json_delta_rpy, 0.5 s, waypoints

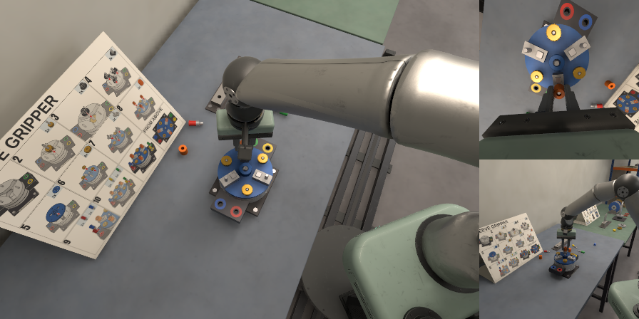R 415 356 119, 0 0 -100, 27 96 0, 20. Base. Camera 155 464 686, 37 -14 -92, -34 -94 1

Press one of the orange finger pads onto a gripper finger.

{"arm": {"position": {"x": -0.2, "y": 0.1, "z": -12.5}, "rotation": {"roll": -0.2, "pitch": 0.2, "yaw": 0.0}, "grip": 0.00}, "base": {"forward": 0.1, "left": -0.1, "turn_left": 0.0}}
